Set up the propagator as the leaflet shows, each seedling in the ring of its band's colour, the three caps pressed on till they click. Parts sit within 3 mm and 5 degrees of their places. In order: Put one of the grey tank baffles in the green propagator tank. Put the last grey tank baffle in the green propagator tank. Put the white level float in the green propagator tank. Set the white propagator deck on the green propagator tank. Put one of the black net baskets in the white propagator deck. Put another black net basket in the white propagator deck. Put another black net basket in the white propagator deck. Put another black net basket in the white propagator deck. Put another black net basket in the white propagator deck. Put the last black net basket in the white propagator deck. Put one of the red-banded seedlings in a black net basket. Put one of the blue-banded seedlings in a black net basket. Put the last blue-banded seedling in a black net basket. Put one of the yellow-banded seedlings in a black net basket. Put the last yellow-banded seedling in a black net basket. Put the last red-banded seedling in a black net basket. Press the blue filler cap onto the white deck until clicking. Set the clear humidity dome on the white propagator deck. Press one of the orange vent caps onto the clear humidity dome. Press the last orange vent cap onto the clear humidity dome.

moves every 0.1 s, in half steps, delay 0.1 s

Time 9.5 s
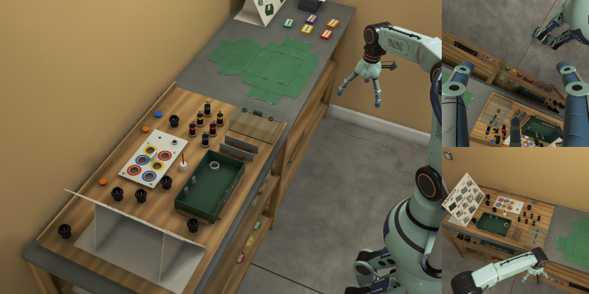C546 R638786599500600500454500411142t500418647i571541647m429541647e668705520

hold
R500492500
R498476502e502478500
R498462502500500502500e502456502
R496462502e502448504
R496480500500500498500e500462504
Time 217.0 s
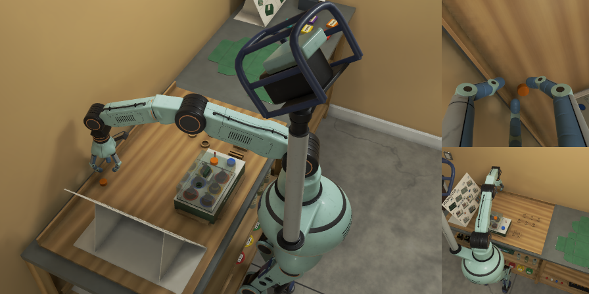C546 R399844554500600500507500400042t500471646i525515647m475514647e482761536

B501516500
B501511500
hold
hold
hold
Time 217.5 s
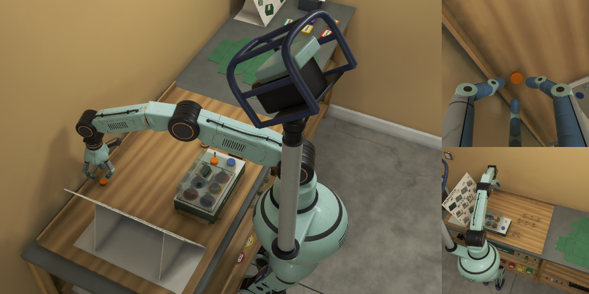C546 R395844547500600500507500400042t500471646i525515647m475514647e478761529

hold
hold
R499514494t500502500i498499500m502499500
R499528492t500503499i495497498m504498498
R497540494t500502500i498499500m502499500
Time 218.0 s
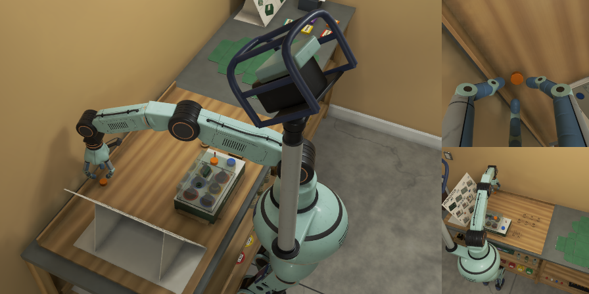C546 R395845547500600500507500400042t500471646i525515647m475514647e478761529

R498544496t500505499i494496498m506497498
R500538498t500499501i501500501m499501501
R500528500t500499501m499501501
R500514500m498501501
hold
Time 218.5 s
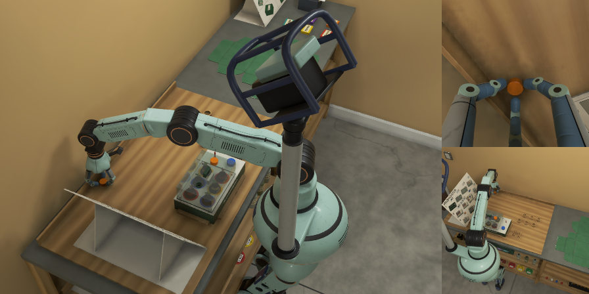C546 R395856546500600500507500400036t500473647i522513647m477513646e477767529

hold
Rt500506500i495497500m504498500
hold
Rt500506500i495497500m504498500
Rt500506500i495497500m504497500
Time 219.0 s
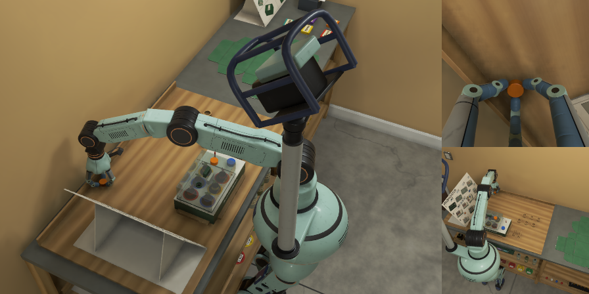C546 R395856546500600500507500400028t500478647i519511647m480512647e477767529

Rt500504500i497499500m504497500
Rt500506497i492495496m507496497
Rt500516491i479488487m520488488
Rt500525485i469482477m530482478
Rt500527484i468481475m532481476
hold
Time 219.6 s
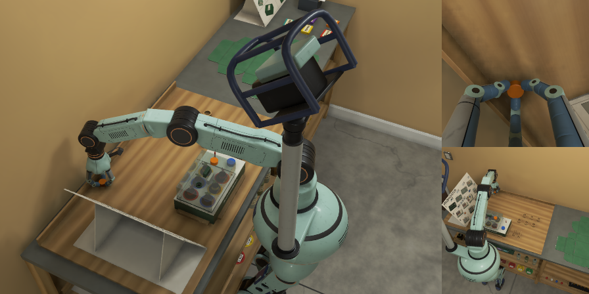C546 R395856546500600500507500400022t500482646i516509646m482511646e477767529

hold
R500484500t500525485
R504464500
R521442494
R541432487
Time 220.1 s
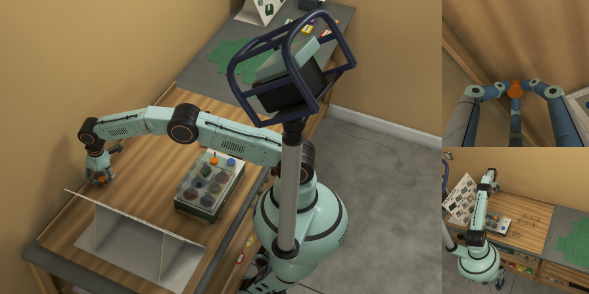C546 R396851546500600500507500400022t500482646i516509646m483511646e477764529

R562430481
R578440477
R588450474
R593456472
R595462471
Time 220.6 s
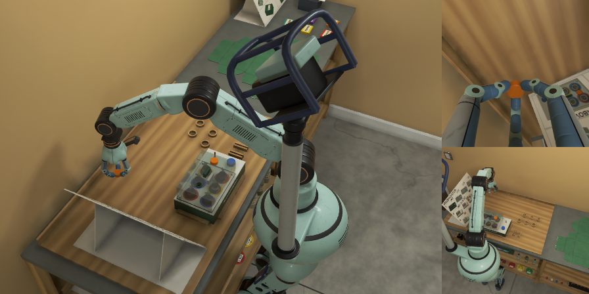C546 R415834540499600500507500400022t500482646i516509646m483511646e490734526

R595466471
R597470471
R597474471
R597474471
R595474471
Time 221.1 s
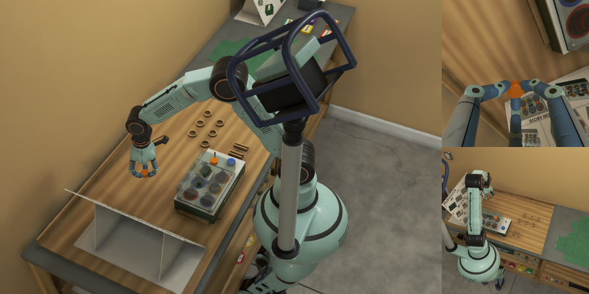C546 R442826532499600500507500400022t500482646i516509646m483511646e510713522

R597474471
R597476471
R597476471
R597478471
R595482471
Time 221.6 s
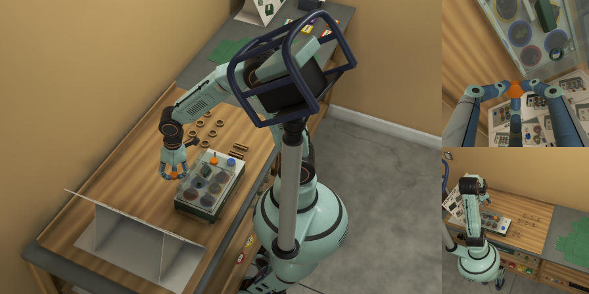C546 R469819524499600500507500400022t500482646i516509646m483511646e532700518

R588486474498500496500
R566494481
R543502487
R519506494
R504502498
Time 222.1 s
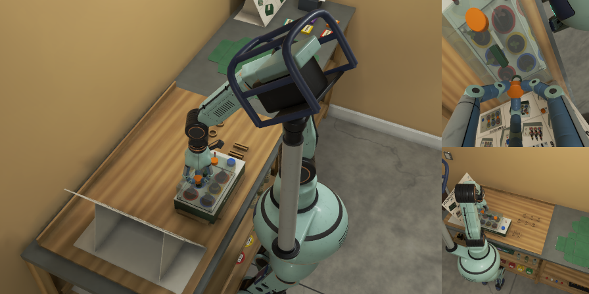C546 R487817519500600499507499400022t500482646i516509646m483511646e551694515

Ri469482476m531480475
hold
R500502500
R502514500
R502524502498500500500
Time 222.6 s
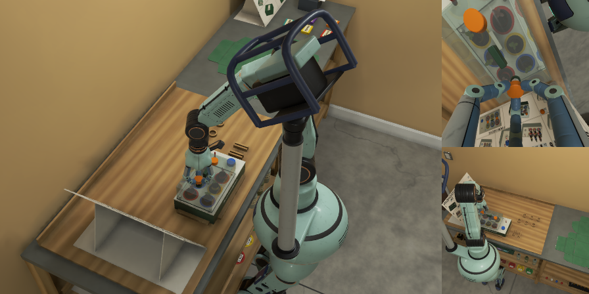C546 R488818518500600499507499400022t500482646i516509646m483511646e550695516

R502524502
R500516500498500500500
R500508498
R500502500
hold
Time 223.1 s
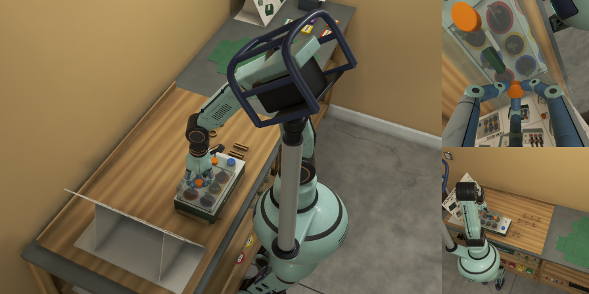C546 R488822519500600498507498400022t500482646i516509646m483511646e546695516

hold
R500506500
R500514500
R500516500
R500516500
hold
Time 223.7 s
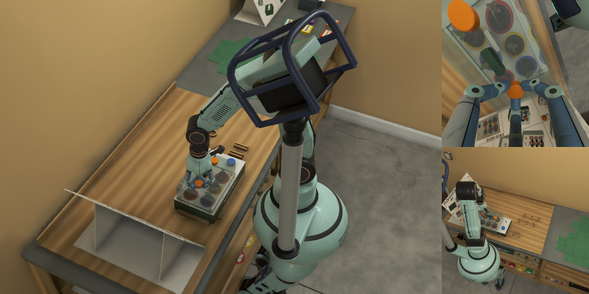C546 R488824519500600498507498400021t500482646i516509646m483510645e545696516

Rm530482478
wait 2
R500506500
R500502500t500520490i476485484m524486485
R500502500t500507497i491495496m509495496
Rt500499500i501501500m499500500
Rt500497500i502502500m498501500
Rt500497500i502501500m498501500
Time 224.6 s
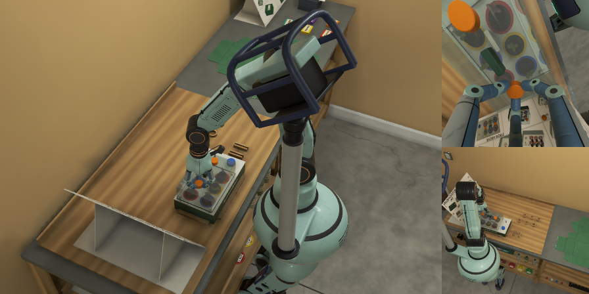C546 R488824519500600498507498400025t500480646i517510646m481511646e545696516

hold
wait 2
R500498500t500499500m501500500
R500486500t500498500
R500472500i501501500
R502458502
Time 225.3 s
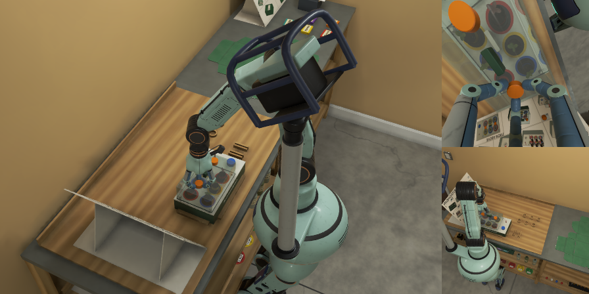C546 R488823519500600498507498400029t500477646i518511646m480512646e546695516

R507448507t500495500i506503500m495502500
R521442526t500494500i506503500m494503500
R535438544502500500500t500494501i507503501m494503501
R547444557t500492501i508504501m492504501
R553454565
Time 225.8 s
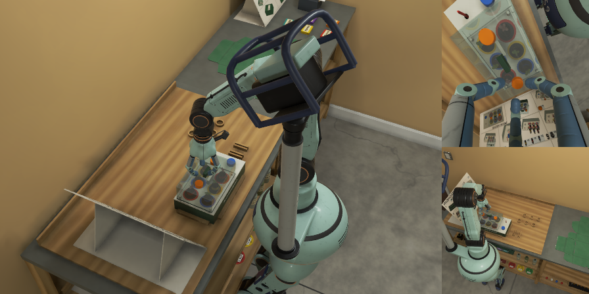C546 R492808524500600498507498400041t500471646i524514646m476515646e561693515

R553462565504500498500t500490500i509505500m491505500
R547466559t500495500i504503500m496502500
R537474548t500493500i507504500m493504500
R526484533
R512492517
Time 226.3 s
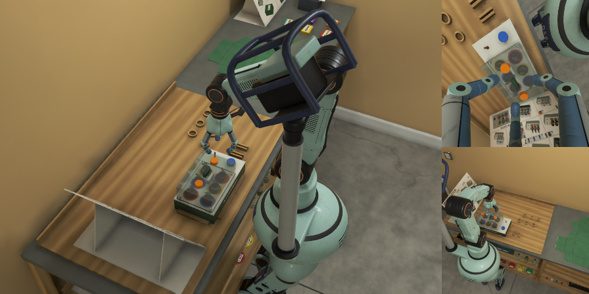C546 R505798540500600499507499400062t500460647i534520647m467519647e575693508

R503498506502500500500
hold
hold
hold
hold
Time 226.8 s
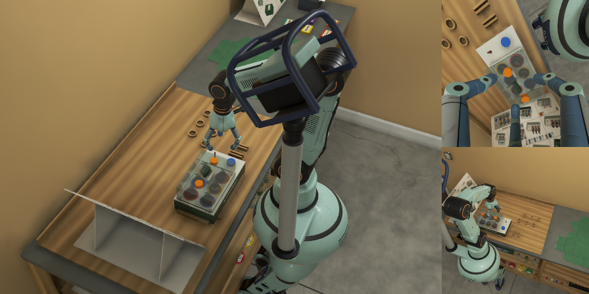C546 R507797542500600500507500400070t500457647i537521647m463522647e576694507

hold
hold
hold
hold
hold
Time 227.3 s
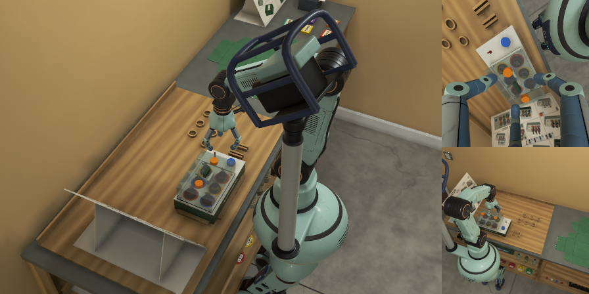C546 R507797542500600500507500400070t500457647i537521647m463522647e576694507

done
